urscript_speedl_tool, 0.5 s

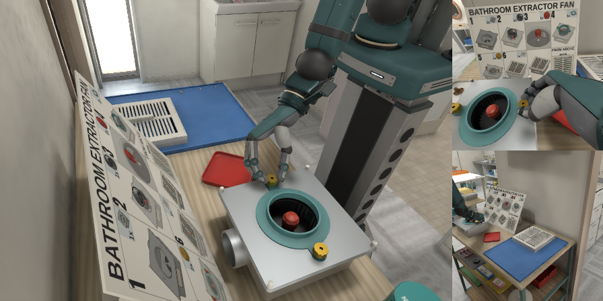R 109 393 402, 15 75 -65, -99 16 -4, 16, tips 15 31 124, 22 61 126, 4 61 124. Base. Camera 496, 3 64 77, 100 -5 0

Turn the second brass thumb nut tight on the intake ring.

speedl(in_tool([0.005, 0.001, 0.006, 0.21, -1.13, -1.28]), a=5)
rq_move(181)
set_thumb([-0.003, -0.020, 0.002])
set_index([0.000, 0.020, 0.002])
set_middle([0.000, 0.013, 0.002])
set_base([0.000, 0.000, 0.000])
